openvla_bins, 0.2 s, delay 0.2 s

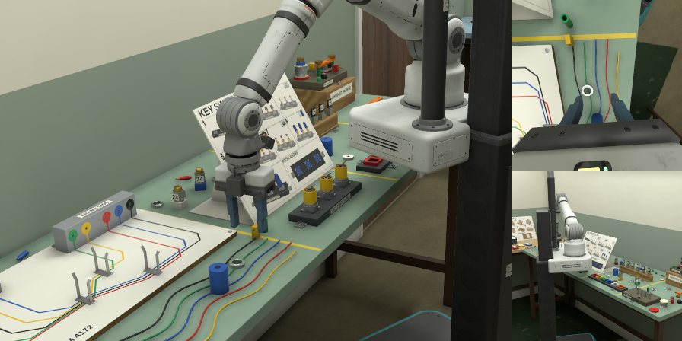R -15 106 1389, 7 93 36, 88 12 -47, 52. Base. Camera 683, -6 -93 -35

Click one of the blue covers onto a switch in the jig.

113 141 109 128 128 127 120 128 128 128
